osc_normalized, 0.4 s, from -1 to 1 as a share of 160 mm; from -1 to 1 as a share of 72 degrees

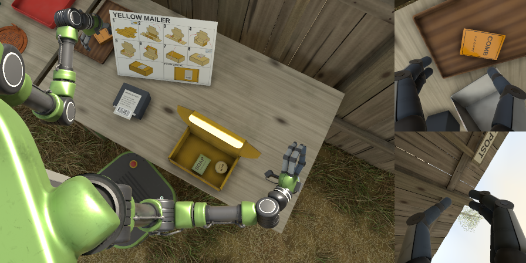R 624 -418 1154, 85 46 26, -47 42 78, 32, tips 0 -25 145, 12 24 147, -12 23 146. L 406 496 931, -2 8 -100, 100 -6 -2, 105, tips 0 61 146, 12 -60 147, -12 -60 147. Base. Camera 221 -359 2179, 18 20 -96, 75 -66 0

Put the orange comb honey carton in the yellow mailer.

[0.002, 0.007, 0.001, 0.000, 0.000, 0.000, 0.50, 0.000, 0.000, 0.000, 0.000, 0.000, 0.000, 0.000, 0.000, 0.000, 0.176, 0.137, -0.060, -0.039, -0.002, -0.026, -0.67, 0.000, 0.000, 0.000, 0.000, 0.000, 0.000, 0.000, 0.000, 0.000, 0.000, 0.000, 0.000]
